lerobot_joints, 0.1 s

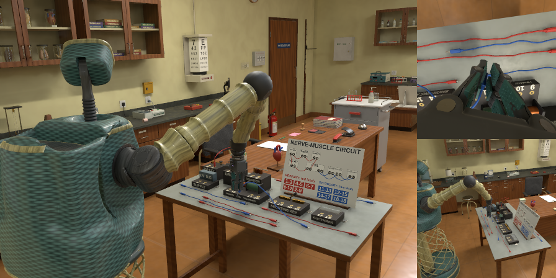R joints 126 31 25 101 -56 -47 75, 748 -263 116, -3 2 -100, 61 79 0, 11. Torso joints 678. Base. Camera -900 -942 817, 87 44 -24, 44 -90 -4
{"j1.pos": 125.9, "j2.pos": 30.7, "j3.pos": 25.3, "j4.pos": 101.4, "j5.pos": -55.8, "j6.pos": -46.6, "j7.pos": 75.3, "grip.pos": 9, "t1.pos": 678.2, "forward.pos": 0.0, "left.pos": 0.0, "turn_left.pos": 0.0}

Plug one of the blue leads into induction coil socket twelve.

{"j1.pos": 128.2, "j2.pos": 28.0, "j3.pos": 20.9, "j4.pos": 103.7, "j5.pos": -63.9, "j6.pos": -40.2, "j7.pos": 77.5, "grip.pos": 0, "t1.pos": 678.3, "forward.pos": 0.0, "left.pos": 0.0, "turn_left.pos": 0.0}
